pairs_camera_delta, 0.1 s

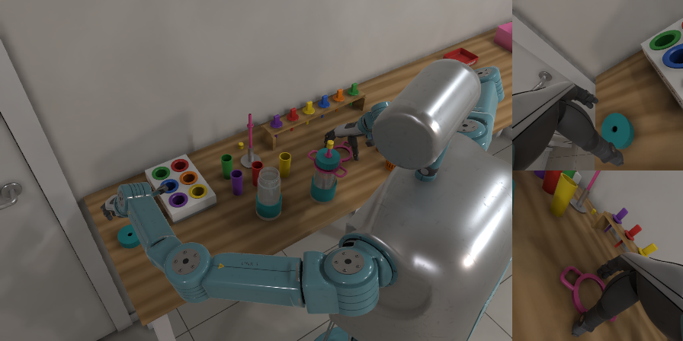R 296 -66 1516, 0 69 72, -85 -38 37, 96, tips 15 -9 124, 21 103 125, 4 103 126. L -365 147 1228, 1 70 72, 83 40 -39, 96, tips 15 9 124, 21 -103 125, 4 -103 126. Base. Camera 1917, -1 -70 -72

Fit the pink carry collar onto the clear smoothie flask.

R: position x=+0 y=+1 z=+1 rotation rx=-0.2 ry=+0.2 rz=-0.2 thumb thumb_x=+0 thumb_y=+0 thumb_z=+0 index index_x=+0 index_y=+0 index_z=+1 middle middle_x=+0 middle_y=-1 middle_z=-1 | L: position x=+0 y=+1 z=+1 rotation rx=+0.1 ry=+0.0 rz=+0.1 thumb thumb_x=+0 thumb_y=-1 thumb_z=+1 index index_x=+0 index_y=+0 index_z=+1 middle middle_x=+0 middle_y=-1 middle_z=+0 | base forward=+0 left=+0 turn_left=+0.0
